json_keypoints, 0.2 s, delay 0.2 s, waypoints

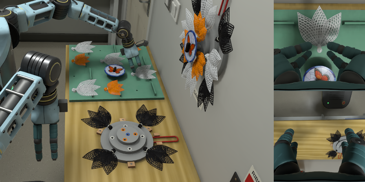R 249 -262 301, 0 0 -100, 0 100 0, 112, tips 19 -66 131, 19 66 131, -19 66 131, -19 -66 131. L 627 418 59, 38 0 -93, 0 -100 0, 28, tips 19 22 109, 19 -22 109, -19 -27 131, -19 27 131. Base. Camera 323 -842 926, 20 76 -62, 98 -16 11
{"right": {"points": [249.1, -262.0, 421.2, 249.0, -327.8, 301.2, 248.9, -196.1, 301.2], "thumb": [18.6, -65.9, 131.2], "index": [18.6, 65.7, 131.2], "middle": [-18.6, 65.7, 131.2], "ring": [-18.6, -65.7, 131.2]}, "left": {"points": [581.5, 418.1, 170.1, 626.6, 394.2, 58.9, 626.6, 441.8, 58.9], "thumb": [18.6, 22.1, 109.2], "index": [18.6, -21.7, 109.0], "middle": [-18.6, -27.3, 131.1], "ring": [-18.6, 27.2, 130.7]}, "base": [0.0, 0.0, 0.000]}

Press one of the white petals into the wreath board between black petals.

{"right": {"points": [249.4, -262.9, 420.9, 249.2, -328.7, 300.9, 249.2, -197.0, 301.0]}, "left": {"points": [583.2, 417.7, 137.8, 628.4, 393.8, 26.8, 628.6, 440.4, 26.6], "thumb": [18.6, 22.7, 109.1], "index": [18.6, -21.2, 108.5], "middle": [-18.6, -27.2, 131.2], "ring": [-18.6, 27.1, 130.8]}, "base": [-0.1, -0.1, 0.000]}
